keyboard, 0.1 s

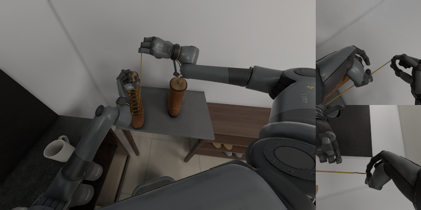R -75 198 488, -87 14 48, -46 -59 -66, 0, tips 17 40 108, 24 51 109, 6 45 66, -13 42 58. L -111 296 445, 64 -19 74, 76 23 -60, 3, tips 17 -33 107, 25 -60 109, 6 -44 75, -13 -40 66. Base. Camera 630, 0 76 65, 100 0 0

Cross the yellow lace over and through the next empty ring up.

R> index 0 1 1 L> r1
